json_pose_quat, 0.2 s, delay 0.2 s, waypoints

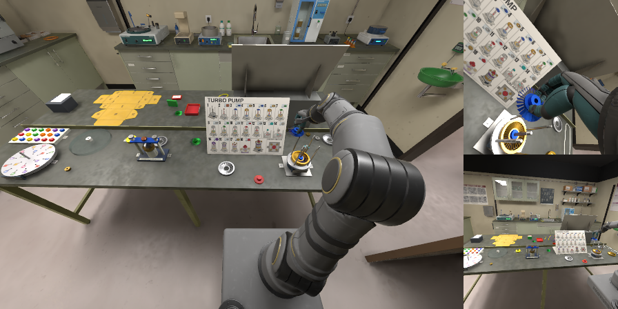R 527 -123 253, 6 0 -100, 100 0 6, 17, tips 13 23 104, 18 54 105, 4 51 105. Base. Head 0 50. Camera 17 157 688, 64 0 -77, 0 -100 0
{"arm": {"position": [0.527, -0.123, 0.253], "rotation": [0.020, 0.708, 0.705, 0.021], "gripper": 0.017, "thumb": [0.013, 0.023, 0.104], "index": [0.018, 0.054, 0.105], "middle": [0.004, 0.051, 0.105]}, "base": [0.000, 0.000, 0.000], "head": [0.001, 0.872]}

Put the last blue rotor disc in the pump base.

{"arm": {"position": [0.527, -0.122, 0.253], "rotation": [0.022, 0.707, 0.707, 0.020], "gripper": 0.002, "thumb": [0.014, 0.028, 0.103], "index": [0.017, 0.051, 0.104], "middle": [0.003, 0.051, 0.105]}, "base": [-0.002, -0.064, 0.000], "head": [0.012, 0.872]}
